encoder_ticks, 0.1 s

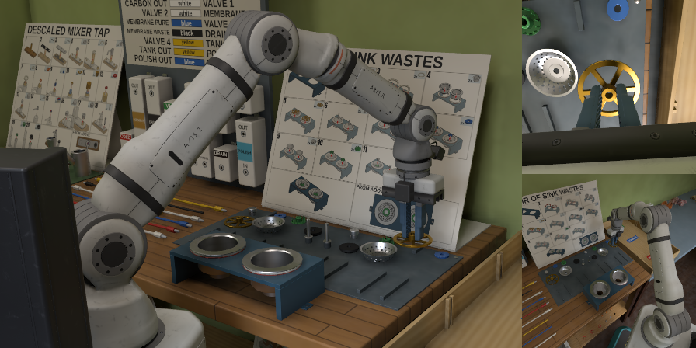R joints 44 43 83 0 54 -20, 512 -431 80, 0 -1 -100, -40 -92 1, 17. Torso joints 512. Camera -828 -525 618, 92 27 -29, 27 -96 -5
2544,2532,2989,2045,2665,1822,17,512

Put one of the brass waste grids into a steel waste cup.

2532,2456,3084,2045,2649,1833,12,512
